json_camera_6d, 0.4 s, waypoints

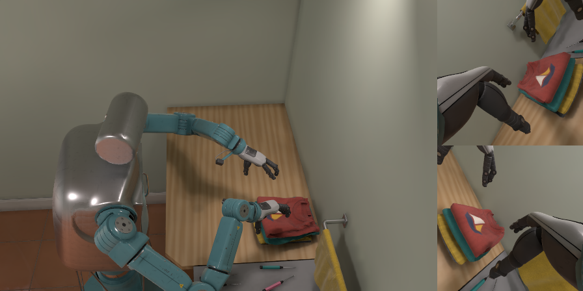R 183 263 1526, 26 66 70, 83 -52 19, 96, tips 16 -10 123, 21 104 125, 4 105 125. L 157 109 1678, 26 66 71, -92 -6 39, 96, tips 15 10 123, 21 -100 126, 4 -105 125. Base. Camera 2220, 2 -71 -71
{"right": {"position": [0.183, 0.263, 1.526], "rotation": [-0.497, -0.535, 0.683, 0.829, -0.525, 0.193], "gripper": 0.096, "thumb": [0.016, -0.010, 0.123], "index": [0.021, 0.104, 0.125], "middle": [0.004, 0.105, 0.125]}, "left": {"position": [0.157, 0.109, 1.678], "rotation": [-0.300, 0.748, -0.592, -0.919, -0.060, 0.390], "gripper": 0.096, "thumb": [0.015, 0.010, 0.123], "index": [0.021, -0.100, 0.126], "middle": [0.004, -0.105, 0.125]}, "base": [0.000, 0.000, 0.000]}

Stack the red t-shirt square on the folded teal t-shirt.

{"right": {"position": [0.181, 0.262, 1.525], "rotation": [-0.497, -0.534, 0.684, 0.829, -0.526, 0.191], "gripper": 0.096, "thumb": [0.015, -0.010, 0.124], "index": [0.021, 0.103, 0.125], "middle": [0.004, 0.105, 0.125]}, "left": {"position": [0.156, 0.108, 1.678], "rotation": [-0.299, 0.749, -0.591, -0.918, -0.058, 0.392], "gripper": 0.096, "thumb": [0.015, 0.011, 0.123], "index": [0.022, -0.104, 0.125], "middle": [0.004, -0.104, 0.125]}, "base": [-0.097, 0.000, -0.002]}
